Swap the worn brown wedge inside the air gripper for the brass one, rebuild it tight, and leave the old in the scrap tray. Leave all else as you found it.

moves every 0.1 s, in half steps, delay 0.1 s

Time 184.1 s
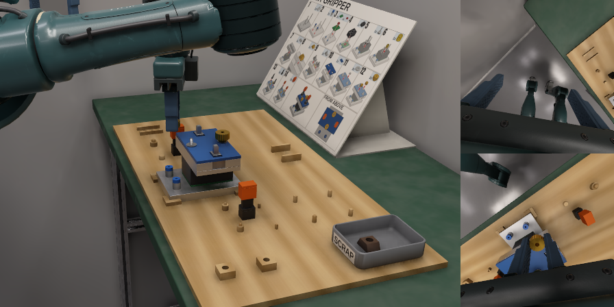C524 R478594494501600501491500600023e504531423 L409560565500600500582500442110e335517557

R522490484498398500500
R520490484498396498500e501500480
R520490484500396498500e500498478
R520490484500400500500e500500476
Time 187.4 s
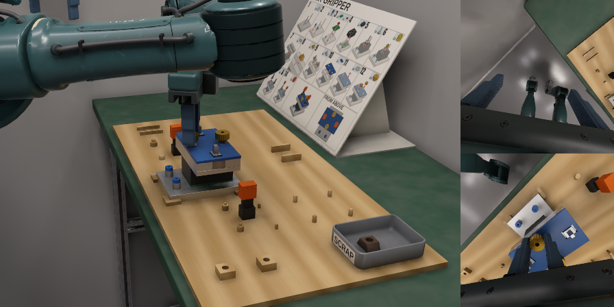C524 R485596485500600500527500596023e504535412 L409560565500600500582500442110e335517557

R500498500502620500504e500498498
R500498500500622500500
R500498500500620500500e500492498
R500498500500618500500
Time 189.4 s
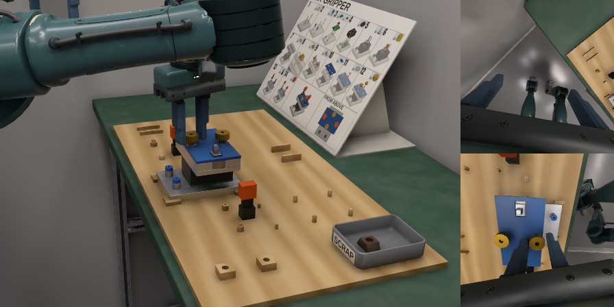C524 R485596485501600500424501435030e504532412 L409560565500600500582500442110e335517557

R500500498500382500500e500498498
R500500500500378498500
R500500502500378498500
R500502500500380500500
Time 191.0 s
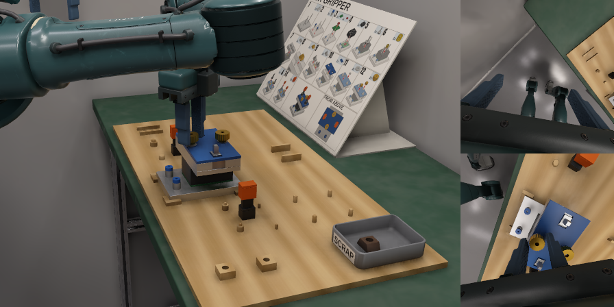C524 R485596485501600500543499590030e504535412 L409560565500600500582500442110e335516557

R500500500500382500500
R500500500500380498500
R500500500500378498500
R500500500500378500500e500500500
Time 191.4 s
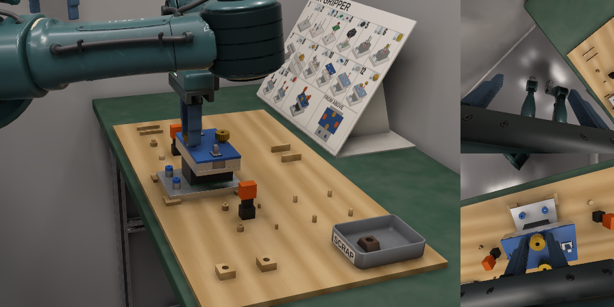C524 R486596485500600501457500590030e504535412 L409560565500600500582500442110e335517557

R500500500498378500500
R500500500500380498500
R500500500500388498500
R500500500500428500500
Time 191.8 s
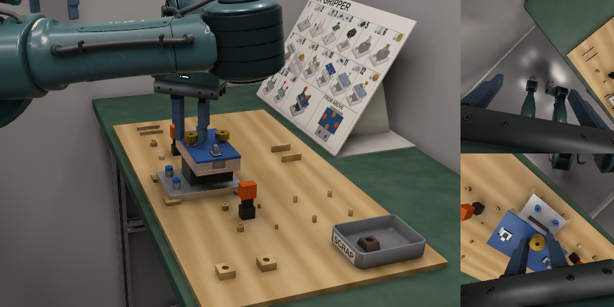C524 R485596485500600500403500523030e504536412 L409560565500600500582500442110e335516557

hold
R500500500500496500500
hold
R500500500500508500488
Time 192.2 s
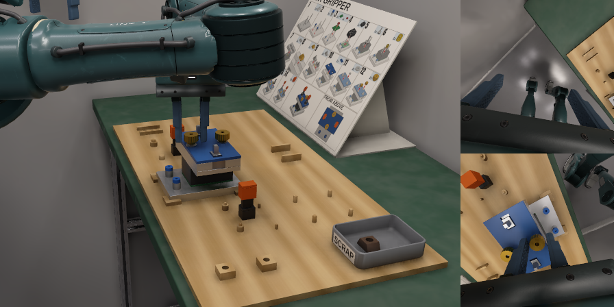C524 R485596485500600500400500491030e504537412 L409560565500600500582500442110e335516557

R500500500500550500500e499494504
R500500500500596500500
R500500500500618500500
R500500500500620500500e500496500
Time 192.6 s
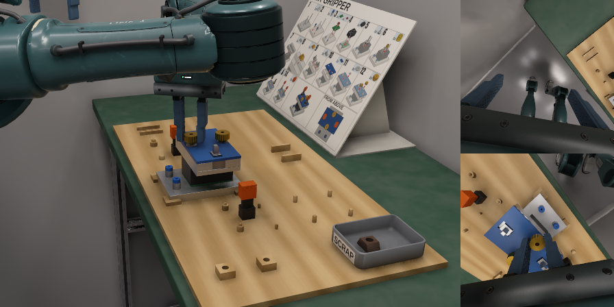C524 R485596485500600500404500527024e504536412 L409560565500600500582500442110e335516557

R500500500500622500492
R500500500500618502500
R500500500500620502500e500496498
R500500500500620500500
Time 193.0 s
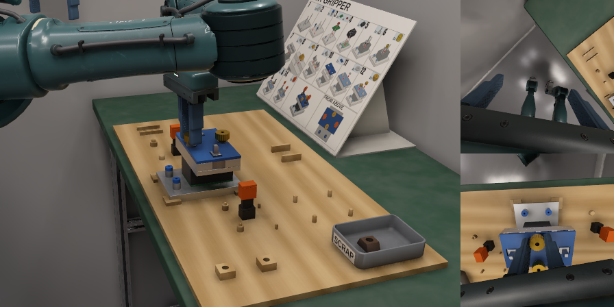C524 R485596485500600500460500592024e504536412 L409560565500600500582500442110e335516557

R500500500500620500500
R500500500502620502500e498494500
R500500500502620500500
R500500500500620500500
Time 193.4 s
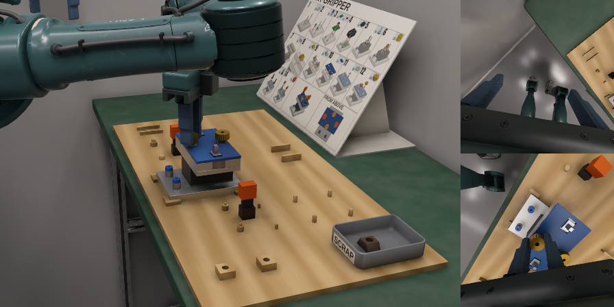C524 R485596485500600500547500588024e504535412 L409560565500600500582500442110e335517557

R500500500500622500500
R500500500500620500500e500494498
R500500500500620500500
R500500500500620500500
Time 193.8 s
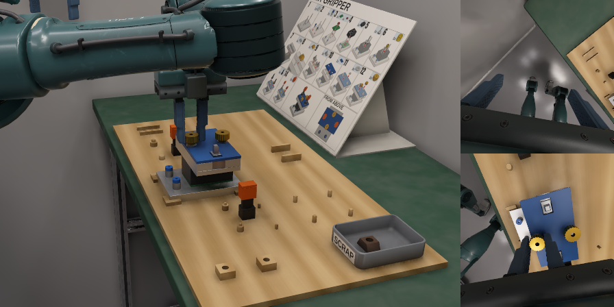C524 R486596485500600500598500519024e504534412 L410560565500600500582500442110e335517557

R500500500500620500500
R500500500502620500500e499492496
R500500500502620502500
R500500500500622502500
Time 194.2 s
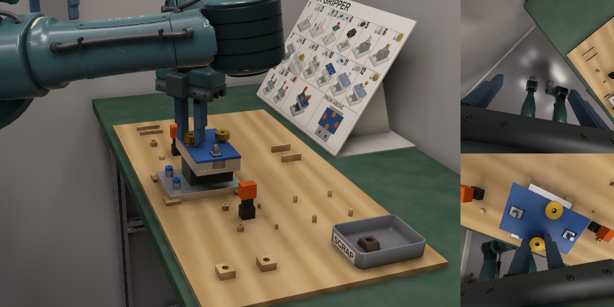C524 R486596485501600500577500436024e504534412 L410560565500600500582500442110e335517557

R500500500500622502500
R500500500500620500500e500494498
R500500500500620500500
R498500500500620500500
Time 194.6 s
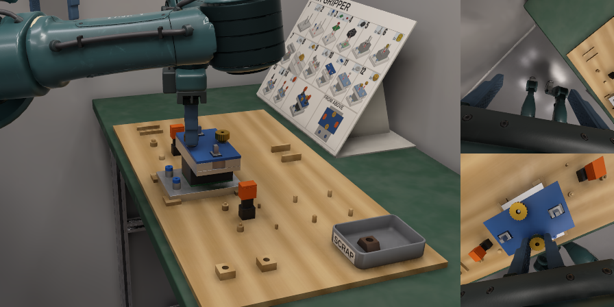C524 R486596485500600500498500400023e504533412 L410560565500600500582500442110e335517557

R498500500500622500500e500496500
R498500500500612502510
R500500500502572500506
R500500500500518500500
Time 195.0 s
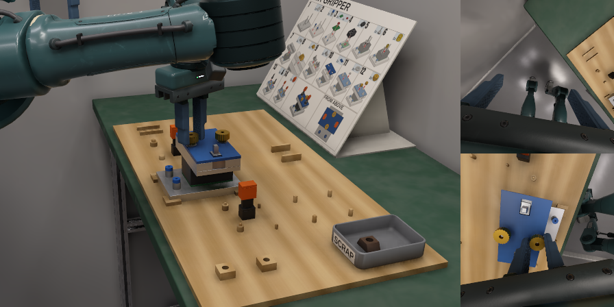C524 R486596485500600500422500438025e504532412 L410560565500600500582500442110e335517557

R500498500500454500500
R500500500500404500500e500496498
R500500500500382500500
R500500500500380500500
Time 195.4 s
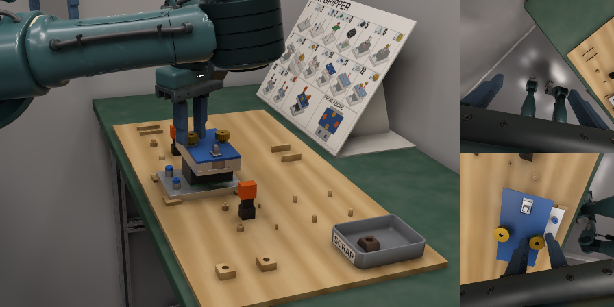C524 R485596485500600500440500420030e504532412 L410560565500600500582500442110e335517557

R500500500500380498500
R500500500500378498500
R500500500500380500500e500500500
R502500500500380500500
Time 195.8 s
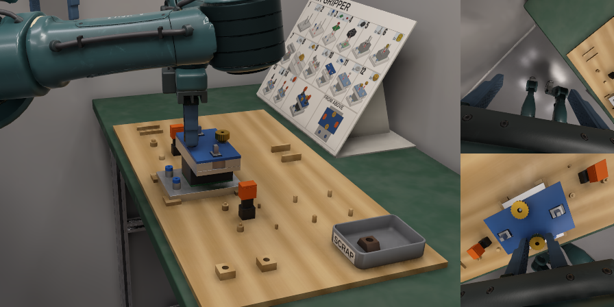C524 R485596485501600500524500403030e504534412 L410560565500600500582500442110e335517557

R500500500500380500500
R500500500500378500500
R500500500500380500500e500496498
R500500500500380498500
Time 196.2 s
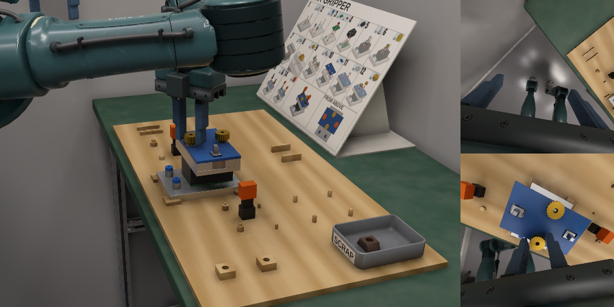C524 R485596485500600500591500458030e504534412 L410560565500600500582500442110e335516557

R500500500500380498500
R500500500500380500500
R500500500500380500500
R500500500500382500500e500496498
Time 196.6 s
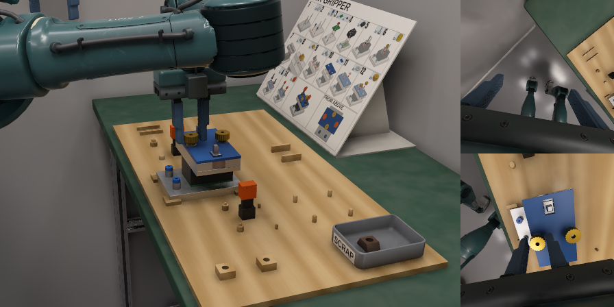C524 R485596485501600500589499545030e504535412 L409560565500600500582500442110e335517557

R500500500500378500500
R500498500500380500500
R500500500500378500500
R500502500500378498500
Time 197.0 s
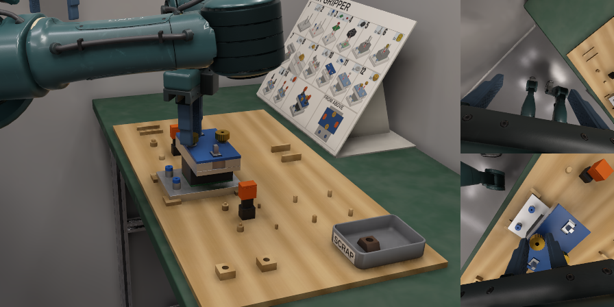C524 R485596485500600501522499598030e504535412 L409560565500600500582500442110e335517557

R500500500500380498500e500498500
R500500500500380500500
R500500500500380500500
R500500500500380498500
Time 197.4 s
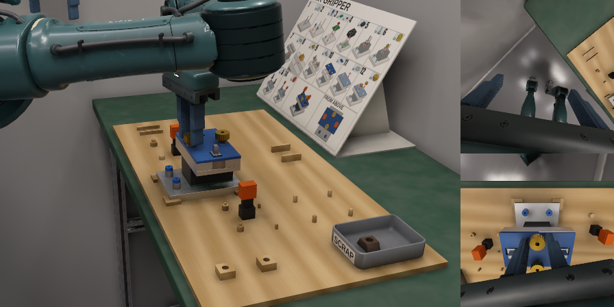C524 R485596485500600501437500578030e504535412 L409560565500600500582500442110e335517557

R500500500500380498500e500498500
R500500500500390498500
R500500500500430500500
R500500500498474500500
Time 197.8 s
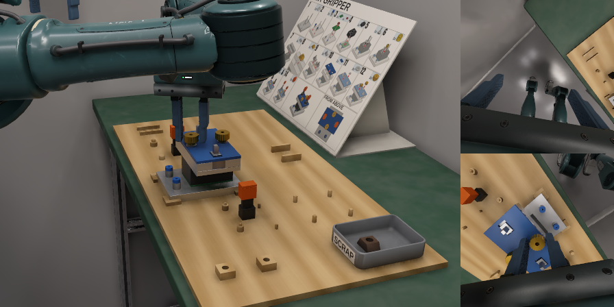C524 R485596485501600501400501503030e504536412 L409560565500600500582500442110e335517557

hold
R500500500500500500500
hold
hold
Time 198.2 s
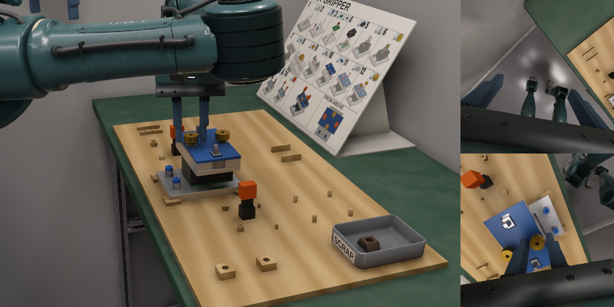C524 R485596485500600500400500491029e504536412 L409560565500600500582500442110e335517557

R500500500500550500489
R500500500500600500500
R500500500500618500500e500494500
R500500500500620500500
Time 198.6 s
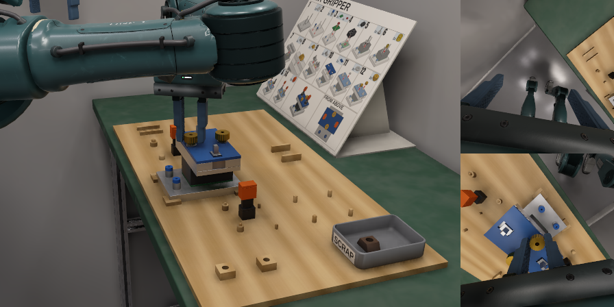C524 R485596485500600500403500526024e504536412 L409560565500600500582500442110e335517557

R500500500500622502500
R500500500500620502492e500496498
R500500500500620500500
R500500500500620500500
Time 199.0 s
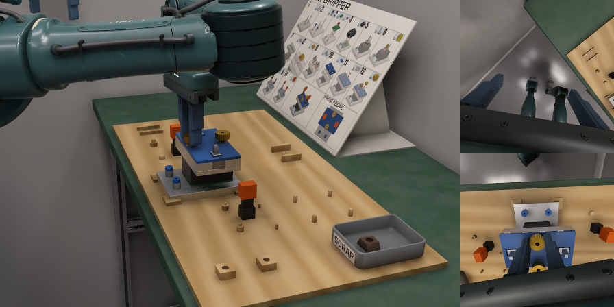C524 R485596485500600500460500591023e504535412 L409560565500600500582500442110e335516557

R500500500500620500500e500494498
R500500500500620500500
R500500500500620500500
R500500500502622500500
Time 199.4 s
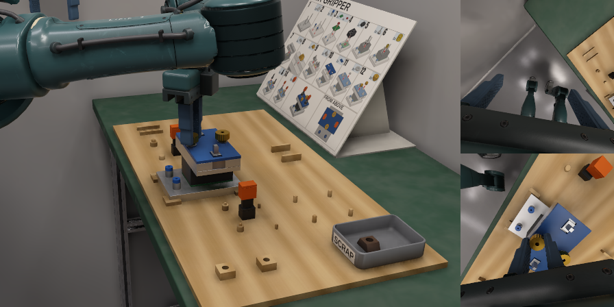C524 R485596485500600500546500589023e504535412 L409560565500600500582500442110e335517557

R500500500502620500500e499494496
R500500500502620502500
R500498500500620500500
R500498500500620500500
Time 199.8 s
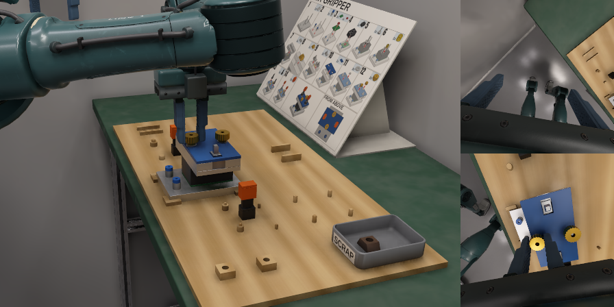C524 R486596485500600500598500519023e504534412 L409560565500600500582500442110e335517557

R500498498500620500500e500494498
R500498498500620502500
R500498500500620502500
R500498500500622502500e498494502
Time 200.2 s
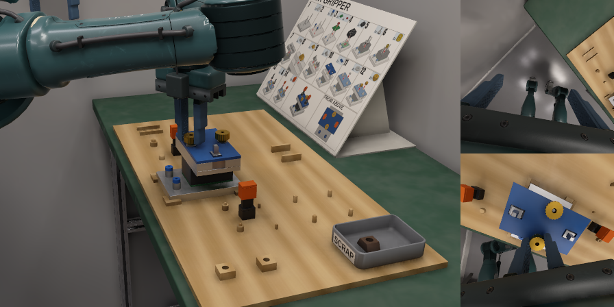C524 R486596485501600500577500436023e504534412 L410560565500600500582500442110e335516557

R500498500500620500500
R498498500500620500500
R498498500500620500500
R498498500500620500500e500496500
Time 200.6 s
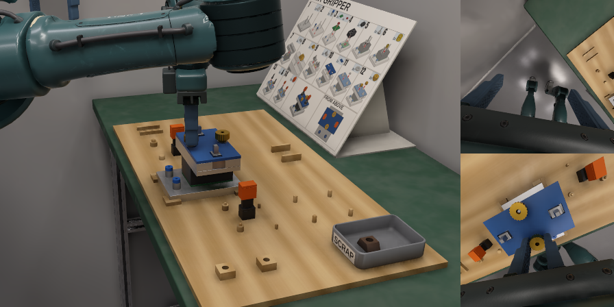C524 R486596485500600500498500400023e504533412 L410560565500600500582500442110e335517557

R498498500502620502500
R498498500502612502510e498490498
R498498500500570500507
R500498500500516500500
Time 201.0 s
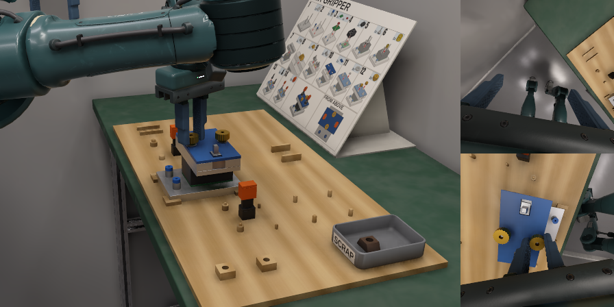C524 R486596485500600500422500438024e504532412 L410560565500600500582500442110e335517557

R502500500500454500500
R502502500500406500500
R500502500500384500500
R500500500500378500500
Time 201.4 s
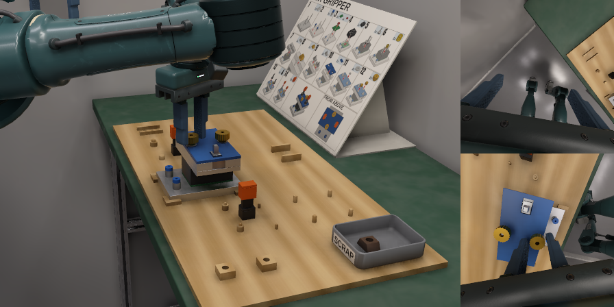C524 R486596485500600500439500421030e504532412 L410560565500600500582500442110e335517557

R500500500500378498500e500498500
R500500500500380498500
R500500500500380500500
R500500500500380500500
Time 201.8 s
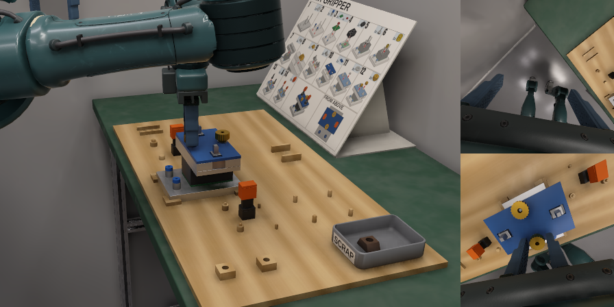C524 R485596485501600500524500403030e504533412 L409560565500600500582500442110e335517557

R500500500500380500500e500500500
R500500498500380500500
R500500500500380500500
R500500500500380500500
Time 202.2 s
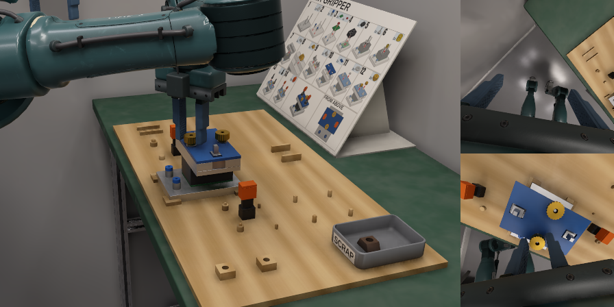C524 R485596485500600500591500458030e504534412 L409560565500600500582500442110e335516557

R500500500500380500500e500498500
R500500500500380498500
R500500500500378498500
R500500500500380500500
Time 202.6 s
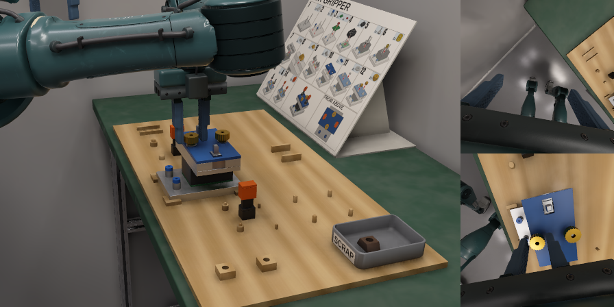C524 R486596485501600500590499544030e504534412 L410560565500600500582500442110e335516557

R500500500500378500500e500500498
R500500500500380500500
R500500500500380500500
R502500500500380500500
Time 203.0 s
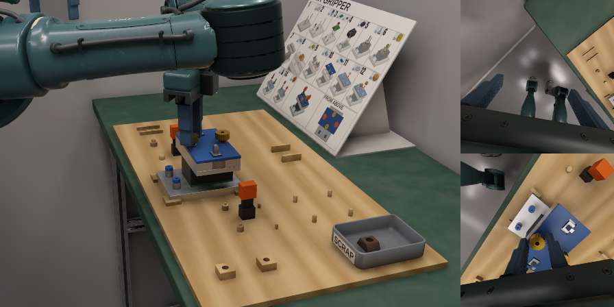C524 R485596485501600500522499598030e504535412 L409560565500600500582500442110e335516557

R500500500500380500500e500496498
R500500500500380498500
R500498500500378498500
R500500500500380500500
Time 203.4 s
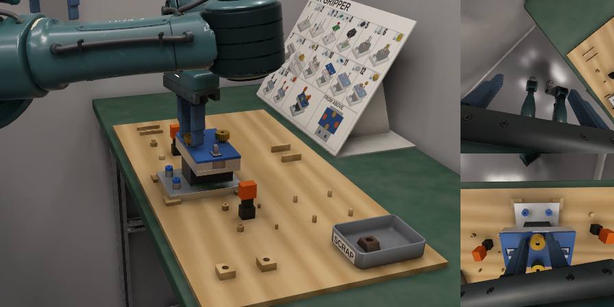C524 R486596485500600501438500579030e504535412 L409560565500600500582500442110e335517557

R500500500500380500500
R500500500500388498500e500498500
R500500500500428498500
hold
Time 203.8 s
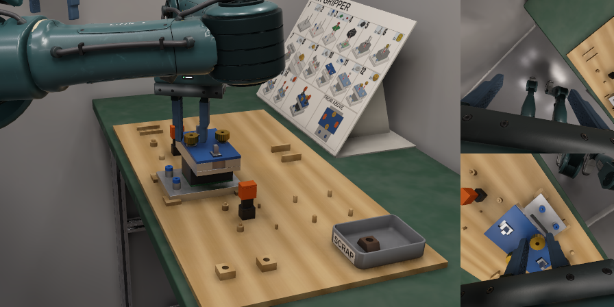C524 R486596485500600501400500503030e504536412 L410560565500600500582500442110e335517557

R500500500500496500500
hold
hold
R500500500500550500488
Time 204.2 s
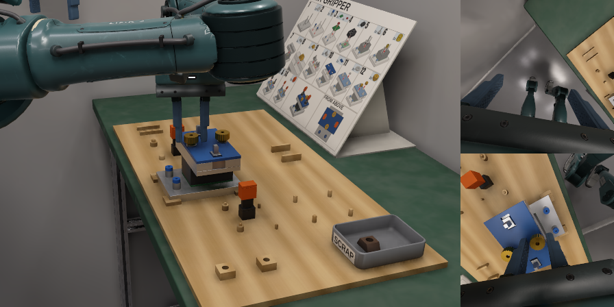C524 R486596485500600501400500491030e504536412 L410560565500600500582500442110e335517557

R500500500500600500500
R500500500500618502500e499496504
R500500500500622502500
R500500500500620502500
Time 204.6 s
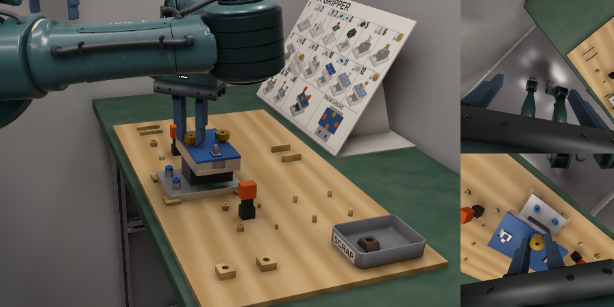C524 R485596485500600500412500547024e504536412 L409560565500600500582500442110e335517557

R500500500500620500492e500496500
R500500500500622500500
R500500500500620502500
R502500500500622502500e499494496
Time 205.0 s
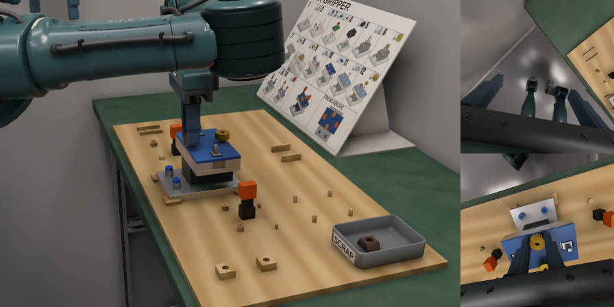C524 R485596485501600500481500598024e504535412 L409560565500600500582500442110e335517557

R502500500500622500500
R502500500500622500500
R500500500500620500500
R500500500500620500500e500496500
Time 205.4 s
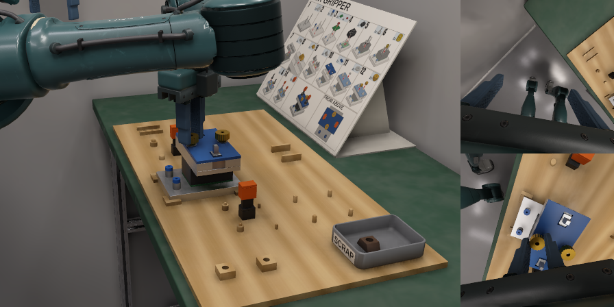C524 R485596485500600500566500576024e504535412 L409560565500600500582500442110e335517557

R500500498500620500500
R500500498500622500500
R500500498500620500500e500496498
R500500498500620502500
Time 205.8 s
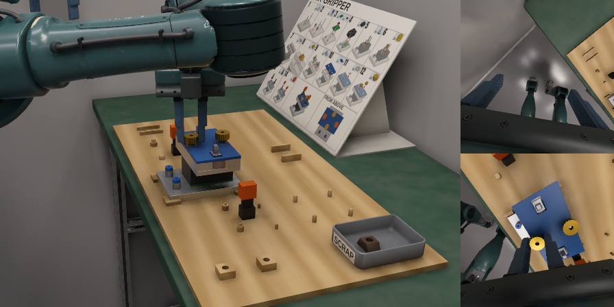C524 R486596485500600500600500497024e504534412 L410560565500600500582500442110e335516557

R500500498500620502500
R500500498500620502500e498492500
R498500498500622502500
R498500498500622502500
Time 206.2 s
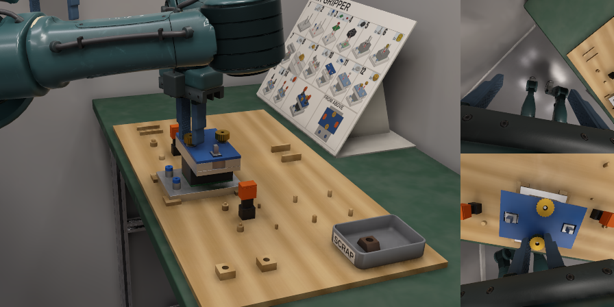C524 R486596485501600500560500420024e504533412 L409560565500600500582500442110e335517557

R498500500500622502500
R498500500500620502500
R498500500500620502500e500492498
R498500500500620502500
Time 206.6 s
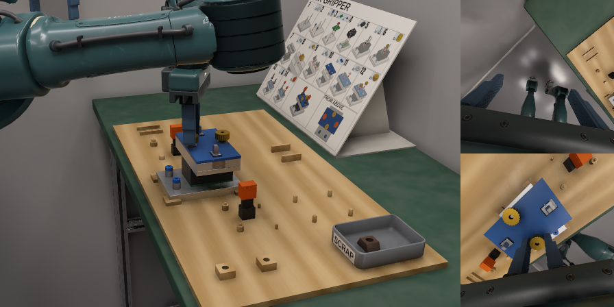C524 R486596485501600500475500403024e504533412 L410560565500600500582500442110e335517557

R498500500500612500510
R498500500500570500506
R500500500500518500500
R502500500500456500500
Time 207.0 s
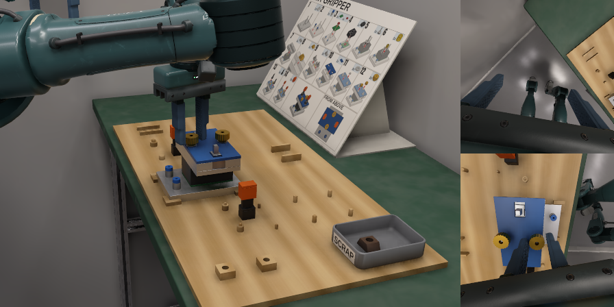C524 R485596485501600500416500446030e504532412 L410560565500600500582500442110e335516557

R502500500500410500500e500498498
R500500500500390500500
R500498500500386500500
R500500500500388500500
